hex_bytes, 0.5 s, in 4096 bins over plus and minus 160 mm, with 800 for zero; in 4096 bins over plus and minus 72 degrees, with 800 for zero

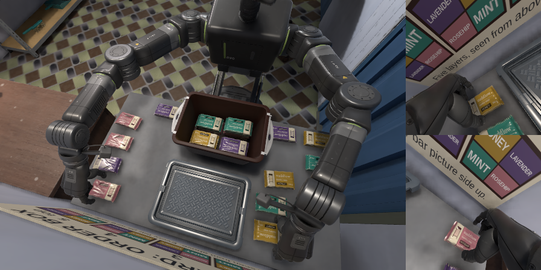R -374 606 96, 0 100 0, -24 0 -97, 45, tips 15 6 125, 15 88 126, 6 43 74, -10 40 66, -21 39 60. L 188 601 -40, 2 99 12, 19 -12 98, 46, tips 15 -5 125, 15 -88 125, 7 -44 74, -10 -40 66, -21 -39 60. Base. Camera 666, -3 90 42, 100 4 0

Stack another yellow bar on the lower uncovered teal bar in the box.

7FD7F997F8028018068958008008008008008008008008008008008008008008008027FC803800800800855800800800800800800800800800800800800800800800800800800
